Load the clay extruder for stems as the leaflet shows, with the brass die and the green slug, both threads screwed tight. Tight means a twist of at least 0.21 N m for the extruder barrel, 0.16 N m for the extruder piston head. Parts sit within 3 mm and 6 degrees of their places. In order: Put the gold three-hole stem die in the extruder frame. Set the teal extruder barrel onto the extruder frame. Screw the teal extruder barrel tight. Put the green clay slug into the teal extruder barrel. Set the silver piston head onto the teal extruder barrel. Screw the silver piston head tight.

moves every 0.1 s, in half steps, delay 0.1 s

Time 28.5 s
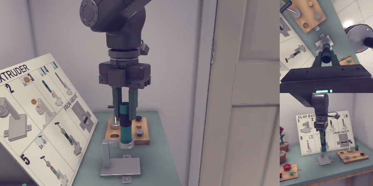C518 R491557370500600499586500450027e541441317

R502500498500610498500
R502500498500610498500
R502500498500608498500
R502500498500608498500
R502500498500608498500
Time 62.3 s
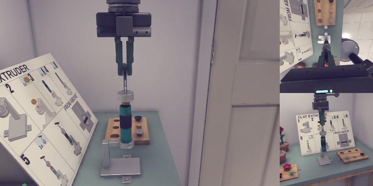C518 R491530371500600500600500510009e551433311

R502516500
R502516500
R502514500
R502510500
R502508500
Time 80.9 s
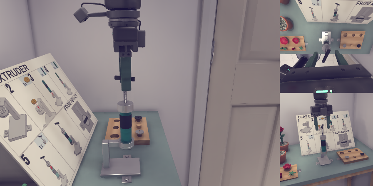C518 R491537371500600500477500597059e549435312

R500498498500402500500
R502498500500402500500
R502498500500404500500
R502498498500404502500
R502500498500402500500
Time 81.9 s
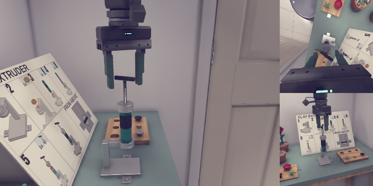C518 R491537371500600500414500449059e549435312

R500498498500406500460
R502498498500428500460
R502498498500456500460
R502498498500478500460
R502498498500492500471
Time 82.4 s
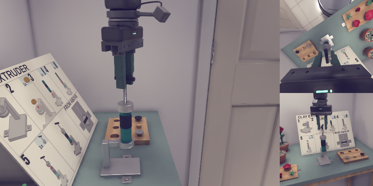C518 R491537371500600500463500407019e549435312

hold
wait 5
R502498502
hold
hold
R502500502500534500500
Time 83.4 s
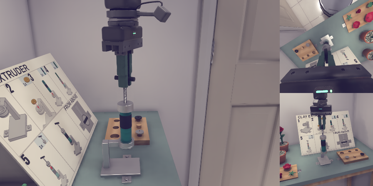C518 R491537370500600500465500406009e549435312

R502500502500566500500
R502500502500574500500
R502500502500574500500
R502500502500576500500
R504500503500574500500
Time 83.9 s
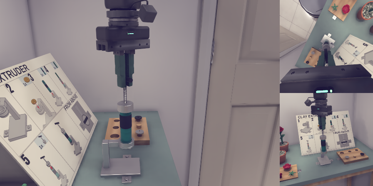C518 R491537370500600500418500442009e549435312

R504500503500556500500
R504500503500540500500
R504500503500534500500
R504498503500532500500
R504498503500532500500
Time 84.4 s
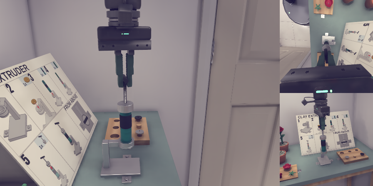C518 R491537370500600500401500483009e549435312

R504498503500530500500
R504498503500520500500
hold
hold
R502498500500500500500
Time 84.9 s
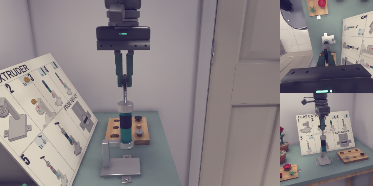C518 R491537370500600500400500497009e549435312

hold
hold
hold
R502498498500500500500
hold
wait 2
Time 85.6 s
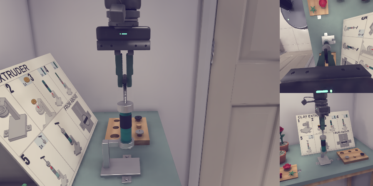C518 R491537370500600500400500495009e549435312

R502498500500502500515
hold
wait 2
R502500498500502500512
R502482498500506500500
R502452500502508500500
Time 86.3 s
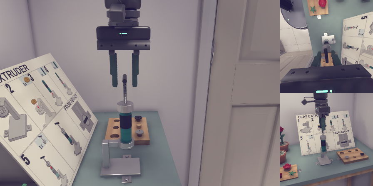C518 R491537370500600500400500496036e549435312

R504440501507504507500
R504448497516502518500
R505458495523500527500
R509466493524500529500
R511472491524500529500
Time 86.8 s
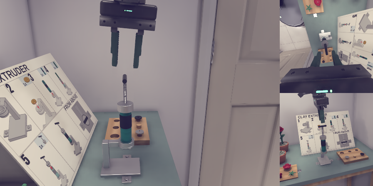C518 R492524370488599511401488499036e559428305

R514478488524500529500
R518482486525500527500
R520484485525500527500
R522488483525500527500
R525490479523500525500
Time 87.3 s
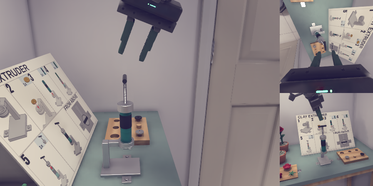C518 R495518367462587533408462493036e576422293

R518492482514500518500
R507496491505500509500
hold
hold
hold
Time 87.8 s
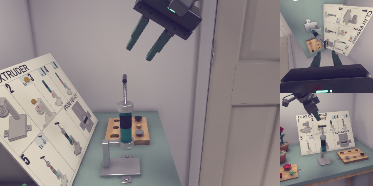C518 R499517364451577542413451488036e584420288

hold
hold
hold
hold
hold
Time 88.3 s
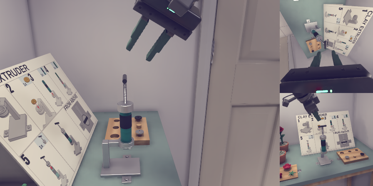C518 R499517364451577542413451489036e584420288

hold
hold
hold
hold
hold
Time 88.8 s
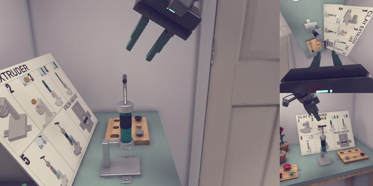C518 R499517364451577542413451489036e584420288

done
